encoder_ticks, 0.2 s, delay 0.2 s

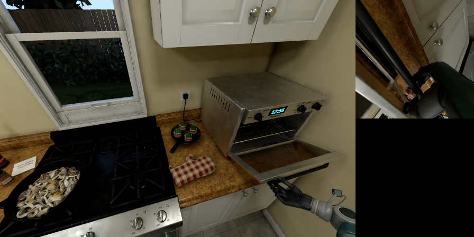R joints -24 35 48 66 112 -76 75, 336 -549 1005, 82 50 27, 30 2 -95, 36, tips 16 21 124, 24 73 125, 6 72 125, -10 40 66, -21 39 59. Torso joints 881. Base. Head -14 37. Camera 132 -29 1617, 77 -19 -61, -25 -97 -1
1777,2444,2594,2802,3328,1183,2897,36,16,21,124,24,73,125,6,72,125,-10,40,66,-21,39,59,881,0,0,2048,1886,2472

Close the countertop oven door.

1756,2485,2617,2931,3321,1218,3047,36,15,22,124,24,73,125,6,72,125,-10,40,66,-21,39,60,881,0,0,2049,1887,2472
